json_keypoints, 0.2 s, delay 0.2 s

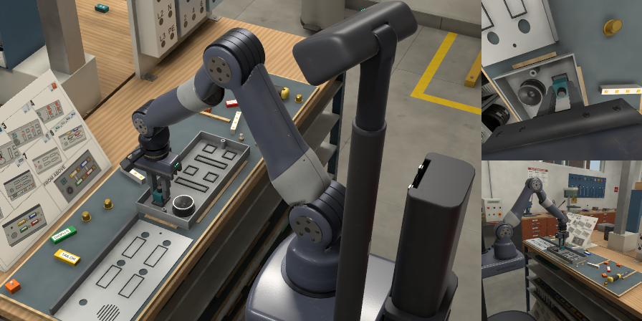R 507 -60 49, 0 0 -100, 100 -1 0, 25. Base. Camera -318 1062 1293, 36 -68 -64, -89 -46 -2
{"arm": {"points": [507.0, -59.5, 168.7, 484.2, -59.9, 48.8, 529.0, -60.2, 48.6]}, "base": [0.0, 0.0, 0.000]}

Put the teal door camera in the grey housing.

{"arm": {"points": [506.7, -58.5, 153.7, 496.0, -59.0, 33.7, 516.6, -59.1, 33.6]}, "base": [0.0, -0.1, 0.000]}
